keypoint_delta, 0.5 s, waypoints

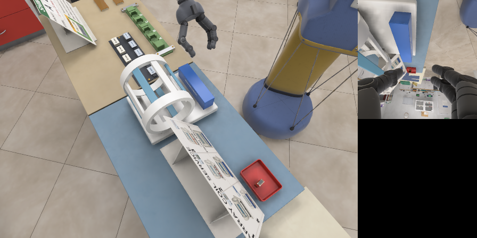R 82 634 633, 36 67 -65, 86 3 50, 65, tips 0 -45 176, 15 43 178, -15 43 178. Base. Camera 844, -1 90 44, 100 1 0

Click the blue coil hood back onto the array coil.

R500500500505500503497499499t500500500i500500500m500500500 B500500499
